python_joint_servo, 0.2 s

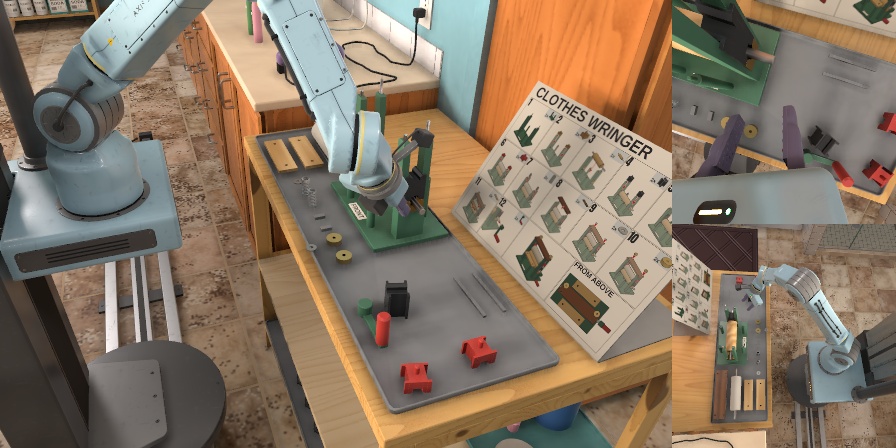R joints 28 41 -23 105 59 58 33, 526 -309 147, 54 23 -81, 47 -88 6, 47. Torso joints 521. Base. Camera 176 -967 644, 28 76 -58, 94 -34 1
arm.servo_j([0.490, 0.721, -0.403, 1.834, 1.022, 1.018, 0.575])
arm.gripper.move(0.047)
torso.move(0.521)
base.move(0.000, 0.000, 0.000)

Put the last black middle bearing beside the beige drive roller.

arm.servo_j([0.617, 0.858, -0.352, 1.587, 0.676, 1.247, 0.450])
